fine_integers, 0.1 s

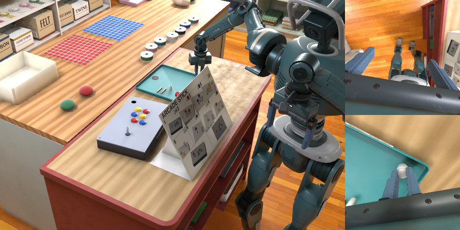R -78 -686 42, -1 0 -100, -88 48 0, 17. L 389 150 426, 0 0 -100, 0 -100 0, 110. Base. Camera 1182 581 1114, -52 -61 -60, -77 64 2
-7755,-68592,4208,15972,-26975,19,1667,38937,14960,42564,31410,27,12,11000,0,0,0

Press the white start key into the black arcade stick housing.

-7731,-68588,4069,15989,-26984,14,805,38902,14890,42573,31415,26,12,11000,-13,-6,-1
